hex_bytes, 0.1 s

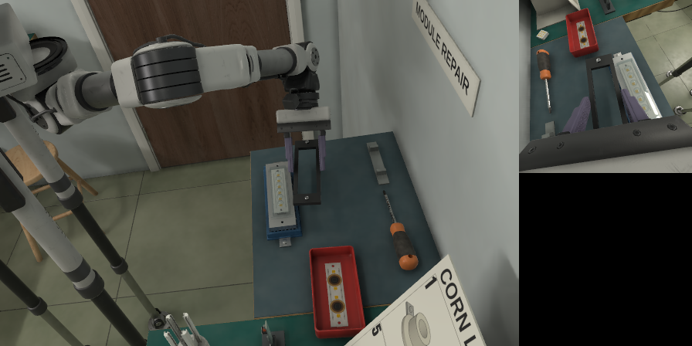R -7 674 689, -5 77 -64, -100 -1 8, 55. Camera 759, -11 70 71, 99 16 0

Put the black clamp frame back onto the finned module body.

8198BB8418408047C28CC
